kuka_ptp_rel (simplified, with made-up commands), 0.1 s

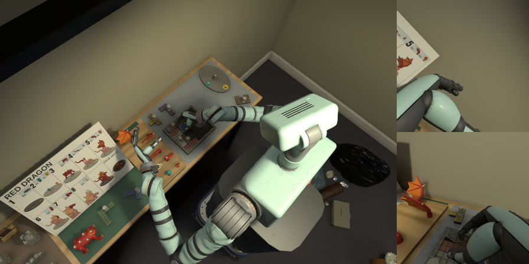R joints 33 18 -40 108 36 -77 98, 476 37 76, 4 62 -78, 100 -8 -1, 13, tips 12 21 105, 13 57 106, 5 37 62. L joints 5 39 0 125 67 -25 86, 479 207 266, 37 -92 12, -93 -37 2, 81, tips 13 10 103, 18 -89 104, 3 -89 105. Torso joints 256. Base. Camera 88 426 1265, 24 -33 -91, -72 -69 6

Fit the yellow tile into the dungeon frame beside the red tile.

R: PTP_REL {A1 2.69, A2 -2.09, A3 -0.05, A4 -5.07, A5 -4.33, A6 0.37, A7 6.05}
R: GRIP(13.4)
L: PTP_REL {A1 0.00, A2 -0.04, A3 0.04, A4 0.06, A5 -0.06, A6 -0.09, A7 0.08}
